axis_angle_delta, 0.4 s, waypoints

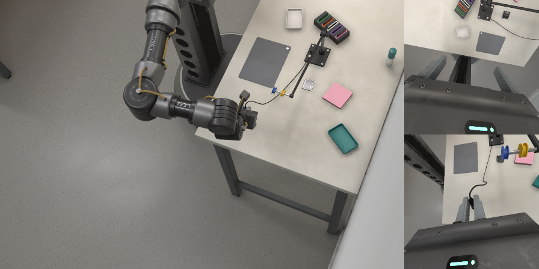R 377 -451 193, -12 64 -76, 98 18 0, 11. L 316 -23 398, 0 0 -100, 0 -100 0, 110. Camera 805 -1070 1712, -31 29 -91, 88 44 -16

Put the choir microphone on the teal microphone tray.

right position: 10.6 -4.8 -5.0; rotation: -0.91 -0.23 0.34 21.8; gripper: 0.8
left position: 0.0 0.0 -0.1
